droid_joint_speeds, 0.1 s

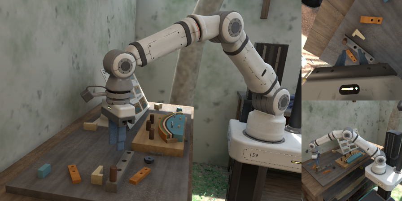R joints 45 45 69 0 66 -4, 528 -471 152, -1 0 -100, -66 -75 1, 36. Torso joints 469. Base. Camera 1165 -223 457, -94 -23 -25, -26 96 7

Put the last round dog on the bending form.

[-0.05, 0.16, -0.13, 0.00, -0.04, 0.05, 0.67, 0.000, 0.000, 0.000, 0.00]
